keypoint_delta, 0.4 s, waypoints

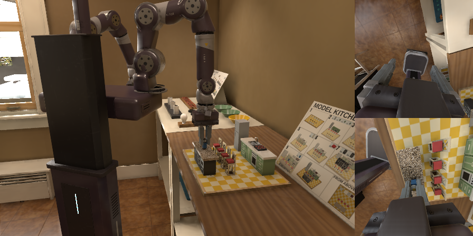R 101 371 937, -1 100 -1, 99 1 17, 16. L -245 330 1443, 0 100 0, 94 0 -34, 94. Base. Camera 493, -1 28 96, 100 2 0

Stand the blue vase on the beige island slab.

R499507499510501503493500499 L500500500500500500500500500 B500500500
